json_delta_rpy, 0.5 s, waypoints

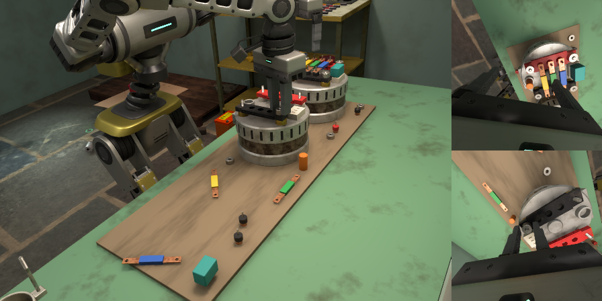R 505 -55 993, 0 1 -100, -94 33 0, 26. L 390 270 1032, 0 0 -100, 88 -48 0, 110. Base. Camera 890 -689 1338, -56 64 -52, 79 61 -10

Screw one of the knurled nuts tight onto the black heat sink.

{"right": {"position": {"x": 0.2, "y": 0.4, "z": -0.2}, "rotation": {"roll": 0.0, "pitch": 0.0, "yaw": 43.6}}, "left": {"position": {"x": 0.1, "y": 0.1, "z": -0.2}}}
